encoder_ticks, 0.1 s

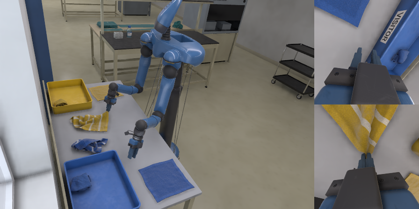R joints -21 6 112 -3 -106 -24, 475 -72 875, 21 3 -98, 68 -72 12, 5. L joints 39 16 101 1 -91 73, 498 551 910, 35 26 -90, 85 31 43, 30. Torso joints 672. Base. Camera 951 1563 2045, -43 -73 -54, -89 44 11
1806,2119,3317,2018,844,1777,5,2493,2235,3195,2059,1011,2876,30,672,0,0,2048

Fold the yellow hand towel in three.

1806,2119,3316,2018,844,1777,7,2489,2230,3205,2061,1004,2876,30,672,0,0,2048
